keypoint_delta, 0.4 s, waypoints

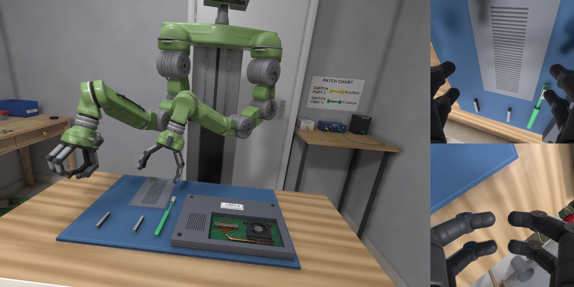R -394 315 560, -19 90 -39, -47 -43 -77, 12, tips 19 -14 130, 18 14 130, -18 14 130, -18 -14 130. L -169 343 693, -29 92 -24, 96 28 -8, 111, tips 18 64 147, 18 -63 147, -18 -64 147, -18 64 147. Base. Camera 426, 2 31 95, 100 -7 0

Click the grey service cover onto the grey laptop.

R500500500501503503497499496t500500500i500500500m500500500r500501500 L454547459581481564561555555t500500500i500499500m500500500r500500500
